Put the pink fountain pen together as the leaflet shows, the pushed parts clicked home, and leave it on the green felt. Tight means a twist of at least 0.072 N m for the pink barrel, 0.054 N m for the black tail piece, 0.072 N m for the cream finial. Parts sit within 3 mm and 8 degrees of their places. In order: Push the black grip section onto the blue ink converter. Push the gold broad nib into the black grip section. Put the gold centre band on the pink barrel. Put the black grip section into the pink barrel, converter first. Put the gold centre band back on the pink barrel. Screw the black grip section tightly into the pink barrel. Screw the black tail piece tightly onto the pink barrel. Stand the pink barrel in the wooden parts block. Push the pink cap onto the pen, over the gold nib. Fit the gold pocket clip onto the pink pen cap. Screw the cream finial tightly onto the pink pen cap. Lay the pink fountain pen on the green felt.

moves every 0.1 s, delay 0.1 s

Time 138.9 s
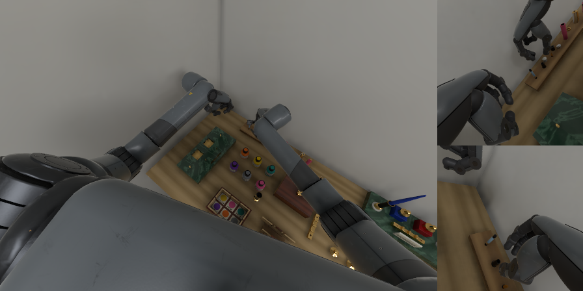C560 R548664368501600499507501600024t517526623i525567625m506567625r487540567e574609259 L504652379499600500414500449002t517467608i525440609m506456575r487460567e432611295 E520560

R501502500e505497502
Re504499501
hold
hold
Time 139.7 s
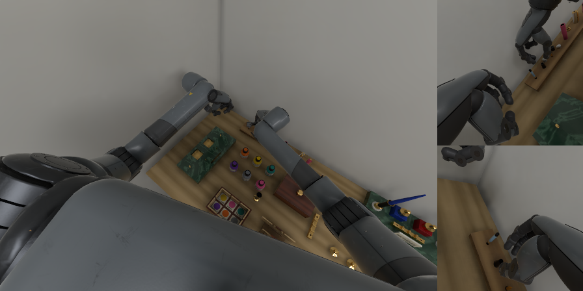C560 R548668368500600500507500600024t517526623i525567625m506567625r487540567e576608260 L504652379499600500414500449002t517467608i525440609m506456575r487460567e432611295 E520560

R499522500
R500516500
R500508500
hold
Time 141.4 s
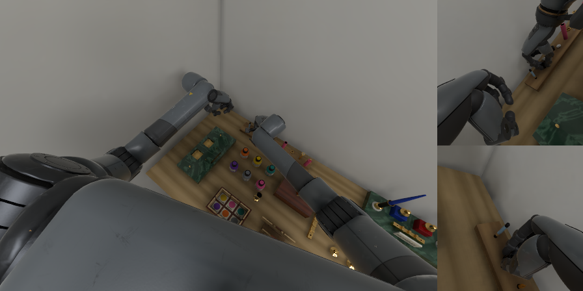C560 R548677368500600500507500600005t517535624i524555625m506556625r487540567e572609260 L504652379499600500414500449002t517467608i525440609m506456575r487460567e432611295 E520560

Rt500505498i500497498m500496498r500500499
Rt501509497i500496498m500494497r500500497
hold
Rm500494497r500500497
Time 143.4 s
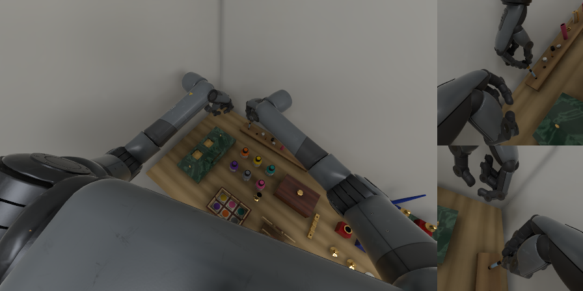C560 R538659376501600500464500593001t517537623i524552624m506555625r486543557e577599271 L504652379499600500414500449002t517467608i525440609m506456575r487460567e432611295 E520560

hold
hold
R500501500
R500502500
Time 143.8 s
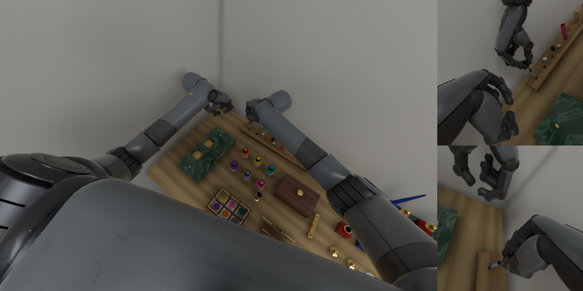C560 R538659376501600500464500593001t517536623i524553624m506555625r486543557e577599271 L504652379499600500414500449002t517467608i525440609m506456575r487460567e432611295 E520560

R500503500
R500504500
R500504499
R500504499
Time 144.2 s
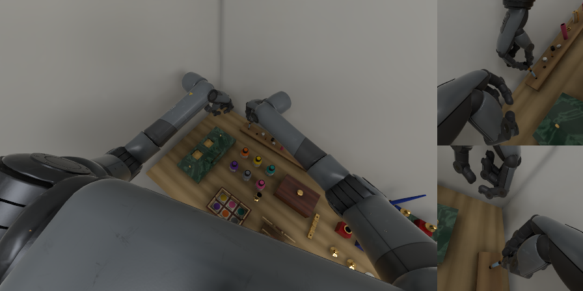C560 R538661376501600500464500593001t517536623i524553624m506555625r486543557e576599271 L504652379499600500414500449002t517467608i525440609m506456575r487460567e432611295 E520560

R500504500
R500504500
R500503500
R500504500
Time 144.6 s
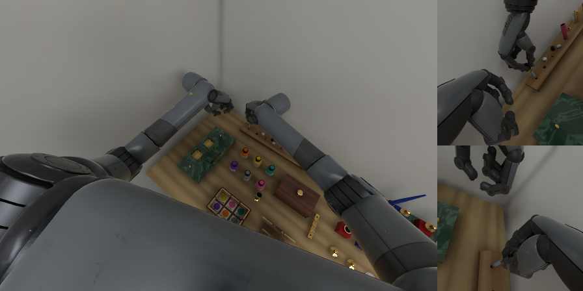C560 R538663376501600500464500593001t517536623i524553624m506555625r486543557e576600271 L504652379499600500414500449002t517467608i525440609m506456575r487460567e432611295 E520560

R500503500
R500503500
hold
R500500500t501509497i500498500m500494497
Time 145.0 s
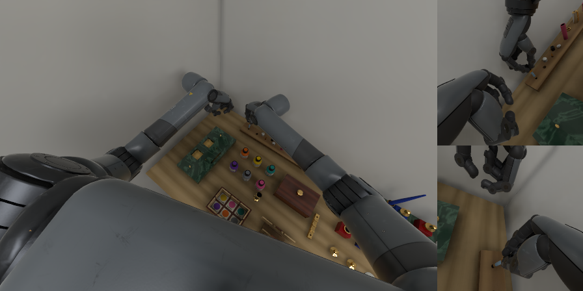C560 R538664376501600500464500593001t517536623i524552624m506555625r486543557e575600271 L504652379499600500414500449002t517467608i525440609m506456575r487460567e432611295 E520560

Rt501510497
Rm500493497
Ri500497499
hold
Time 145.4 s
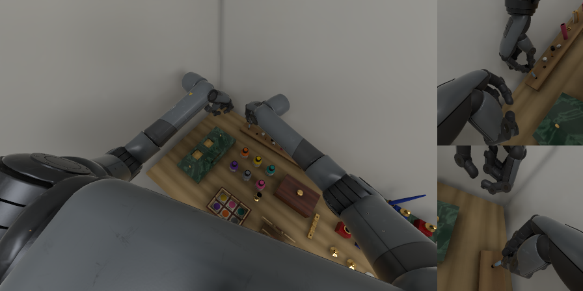C560 R538664376501600500464500593001t517537623i524553625m506555625r486543557e575600271 L504652379499600500414500449002t517467608i525440609m506456575r487460567e432611295 E520560

hold
R501503498t500507497i500498499
R501505497t501512496i500496498m500491496
R501507497t501516494i500494498m500490495
R502509497t502519493i500494498m500489495
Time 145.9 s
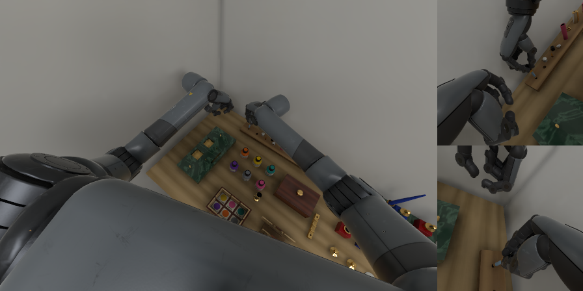C560 R538664376501600500464500593000t517537623i524552624m506555625r486543557e575600271 L504652379500600500414500449002t517467608i525440609m506456575r487460567e432611295 E520560

Rt502521491i499493497m500488494
Rt502522491
R501509498
hold
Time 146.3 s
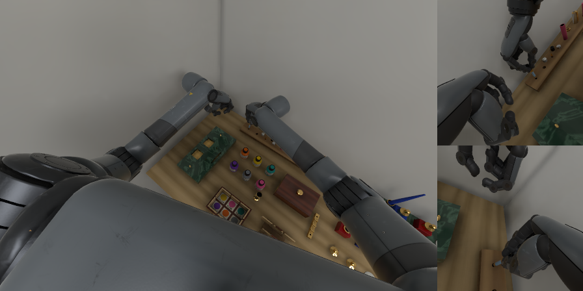C560 R539664376501600501464499593000t517538623i524551624m506555624r486543557e576600271 L504652379500600501414500449002t517467608i525440609m506456575r487460567e432611296 E520560

hold
R502511498
R502513499
R501515499
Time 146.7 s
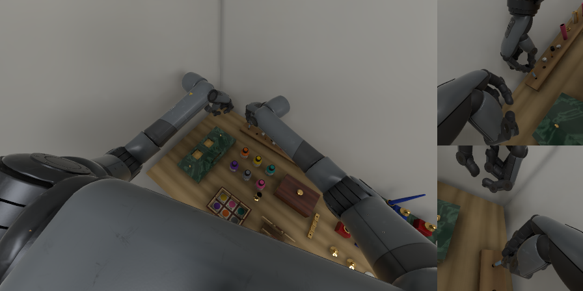C560 R539664376501600502464499593000t517538623i524551624m506555624r486543557e576601271 L504652379500600501414500449002t517467608i525440609m506456575r487460567e432611296 E520560

R501517498t502520492i499491496m500489495
R502517498
hold
hold
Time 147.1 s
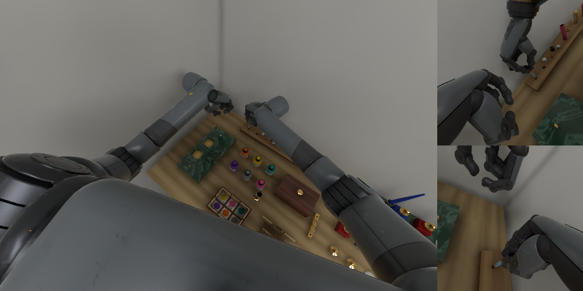C560 R538665377501600502463498593000t517538623i524551624m506555624r486543557e575600272 L504651380500600501414500449002t517467608i525440609m506456575r487460567e433611296 E520560

R502513497t502518493i499492497m500490496
R502511498t501515495i500494498m500492497
R502507499t501512496i500495498m500493497
R502504499t501510497i500496499m500494498
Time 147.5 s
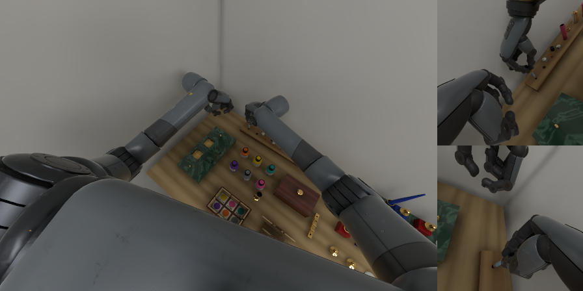C560 R538664377501600501464499593000t518537623i524551624m506555624r486543557e575600271 L504652379500600501414500449002t517467608i525440609m506456575r487460567e432611296 E520560

R501502499t501510497i500497499
R500500500t500509497m500495498
R500500500t500508497m500495498
Ri500497499
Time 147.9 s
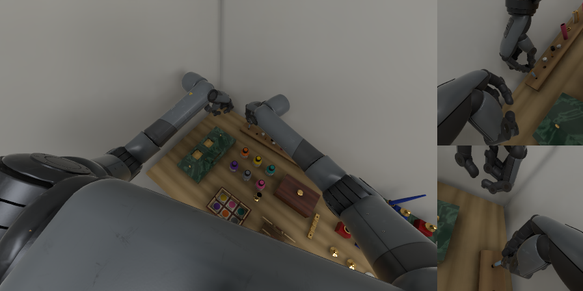C560 R538664376501600500464500593000t517537623i524552624m506555624r486543557e575600271 L504652379500600500414500449002t517467608i525440609m506456575r487460567e432611295 E520560

Rt500505499i500499500m500496499
Rr500500501
Rt501503499m500497499
Rt500502499i500499499m500499499
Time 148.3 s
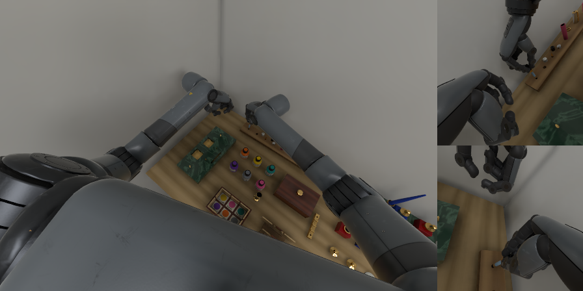C560 R538664376501600500464500593001t517536623i524552625m506555625r486543557e575600271 L504652379500600500414500449002t517467608i525440609m506456575r487460567e432611295 E520560

Rt500500499i500500499m500501500r500500499
Rt500499500i500502500m500502500r500500499
Rt500499500i500503500m500503500
R500499500t500498500i500503500m500503500
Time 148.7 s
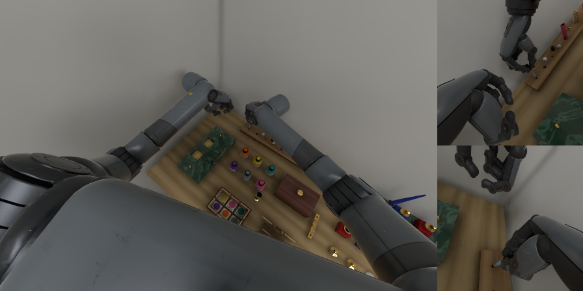C560 R538664376501600500464500593004t517535623i524553624m506557625r486543557e575600271 L504652379499600500414500449002t517467608i525440609m506456575r487460567e432611295 E520560

R500498500t500496500i500505500m500504500
R500498500t500497500m500504500
Rt500499500i501507501r500499504
Rr500498506
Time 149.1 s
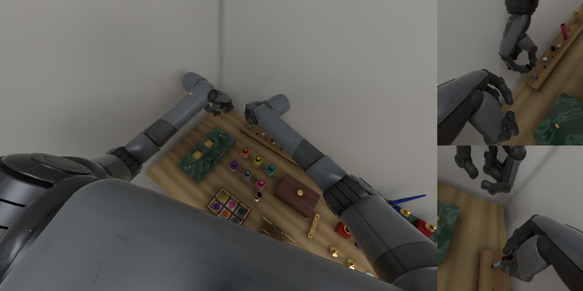C560 R538663376501600500464500593011t517531623i524557624m506561625r486543556e575600271 L504652379499600500414500449002t517467608i525440609m506456575r487460567e432611295 E520560

Rr500498507
Rt500502500i500497500m500497500r500499507
Rt500504501i499494500m500495500
Rm500495500
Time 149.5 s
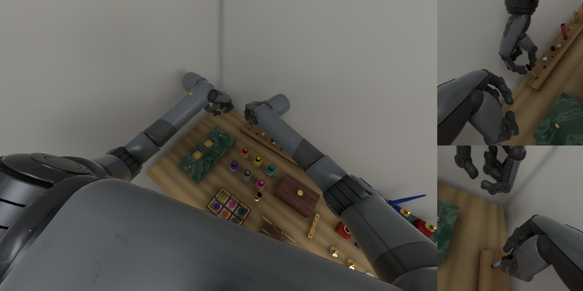C560 R538663376501600500464500593012t517532623i525560625m506561625r487541565e575600271 L504652379499600500414500449002t517467608i525440609m506456575r487460567e432611295 E520560

Rt500504500i499494500m500495500r500500501
Rt500506500i499494500m500495500
Rt500501500m500494500
Rt500506498i500497498m500498498
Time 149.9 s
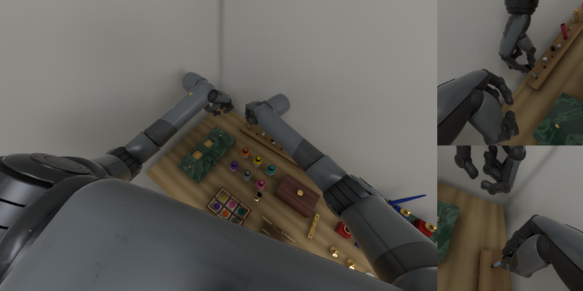C560 R538663376501600500464500593003t517535624i524555626m506556625r487541567e575600271 L504652379499600500414500449002t517467608i525440609m506456575r487460567e432611295 E520560

Rt501511496i500496497m500497497r500500497
Rt502517494i500495497m500496497
R500501500t502515495m500495497
R500502500m500493497r500500497
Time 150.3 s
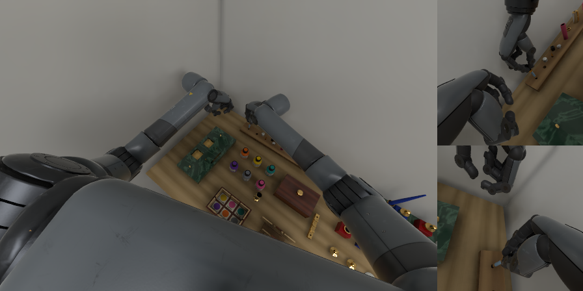C560 R538663376501600500464500593000t517538623i524554624m506556625r487541564e575600271 L504652379499600500414500449002t517467608i525440609m506456575r487460567e432611295 E520560

Rt501512496i499494498r500500497
hold
Rr500500497
hold
R501502499t501514495i499493497m500491496r500501497
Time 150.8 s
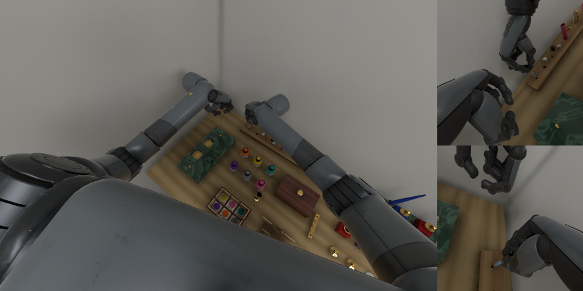C560 R538664376501600500464500593000t517538623i524553624m506556625r487541561e575600271 L504652379500600500414500449002t517467608i525440609m506456575r487460567e432611295 E520560

R501503499t502521492i499490496m500489494
R501505498t502522491m500488494r500501498
R501508497i499490496r500501499
R502510497r500501499
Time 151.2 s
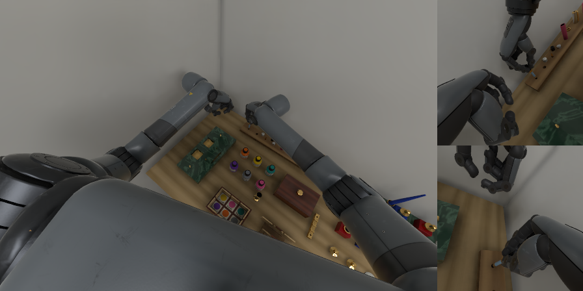C560 R538664376501600500464500593000t517539623i524552624m506556624r487542558e575600271 L504652379500600500414500449002t517467608i525440609m506456575r487460567e432611296 E520560

R502512497
R502513497
R502513497
hold
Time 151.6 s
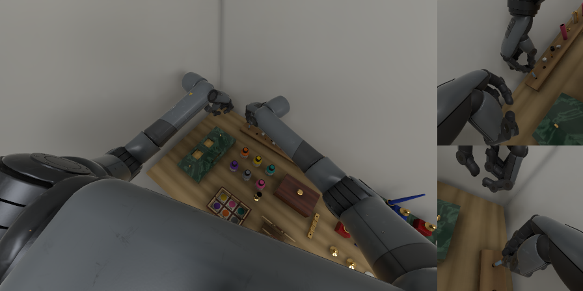C560 R539664376501600502464499593000t517539623i524552624m506556624r486543557e575601271 L504652380500600501414500449002t517467608i525440609m506456575r487460567e432611296 E520560

hold
hold
R503517498
R503520499
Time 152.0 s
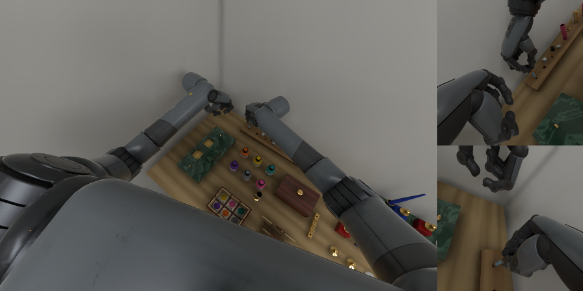C560 R539664376501600502464499593000t517539623i524552624m506556624r486543557e576601271 L504652380500600501414500449002t517467608i525440609m506456575r487460567e432611296 E520560

R503520498
hold
hold
R503516497t502518493i499492497m500491497
R502513498t502515495i500494498m500492498
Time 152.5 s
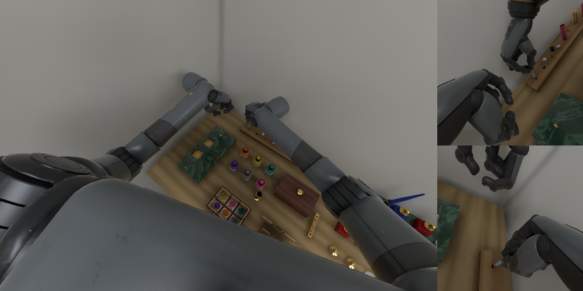C560 R539665377501600503463498593000t517538623i524552624m506556623r486543557e575601272 L504651380500600501414500449002t517467608i525440609m506456575r487460567e433611297 E520560

R502509499t501513495i500495498m500493498
R501505499t501512496i500496498m500494498
R500502500t501510496m500495498
R500500500t501510497i500497499m500495498
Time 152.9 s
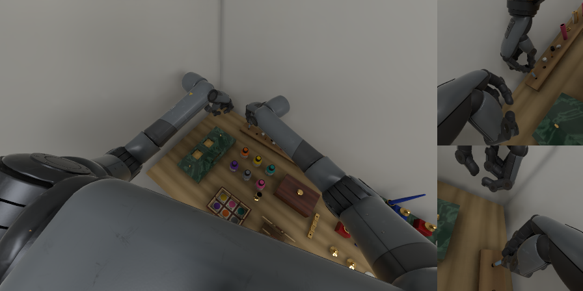C560 R539664376501600501464500593000t517538623i524552624m506556624r486543557e575600271 L504652379500600501414500449002t517467608i525440609m506456575r487460567e432611296 E520560

R500500500t501509497
R500500500
Rt501508498
Rm500495498
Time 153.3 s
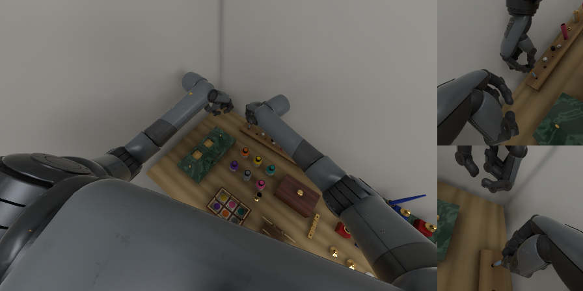C560 R539664376501600500464500593000t517538623i524552624m506556624r486543557e575600271 L504652379500600500414500449002t517467608i525440609m506456575r487460567e432611295 E520560

Rt501506498i500498499m500496499
Rt500502499i500499500m500499500
Rt500500499i500501500m500501500
Rt500499500i500501500m500502500
Rt500499500i500502500m500502500
Rt500498500i500503500m500503500
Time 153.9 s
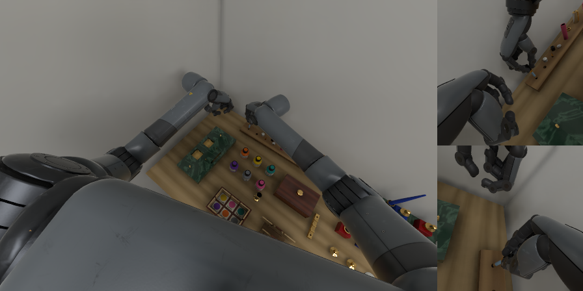C560 R539664376501600500464500593003t517536623i524553624m506558625r486543557e575600271 L504652379499600500414500449002t517467608i525440609m506456575r487460567e432611295 E520560

R500498500t500495500i501509500m500506500r500499501
R500486499t500490500i502516500m500512500r500499505
R503473497500499500500i502517499m500512499
R514473488500497500500i501511500m500508500r500499505
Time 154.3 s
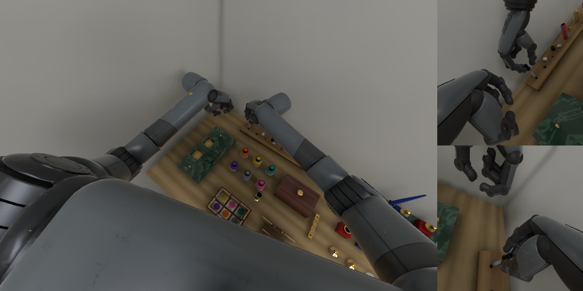C560 R539660375501600500464500593019t517530623i525564624m506566625r487541559e576600270 L504652379500600500414500449002t517467608i525440609m506456575r487460567e432611295 E520560

R527482478500496500500i500502500m500501500r500499505 L503500499500499500500
R536491472500495500500i500497501m500497501r500499505 L516504495500495500500
R539497469499494501500m500497500 L530508490500491500500
R539501468499494501500e534496470 L541512487500487500500
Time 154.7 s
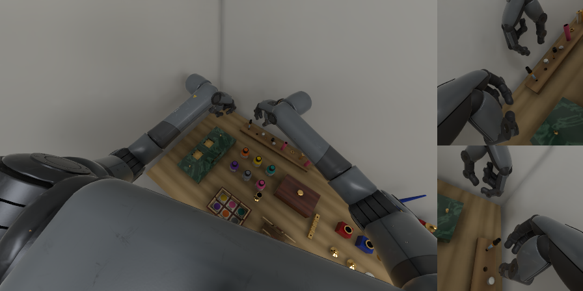C560 R551653366501600500458500591027t517526623i526569624m506569625r487540566e588601262 L509653378500600500417500445002t517467608i525440609m506456575r487460567e434612295 E520560

R539501468500494500500 L547514485500484500500
R539501469500495500500 L550514485501484500500
R539501469499495500500 L551514484501484500500e532503497
R538501469499494500500 L550514483500484500500e524497507
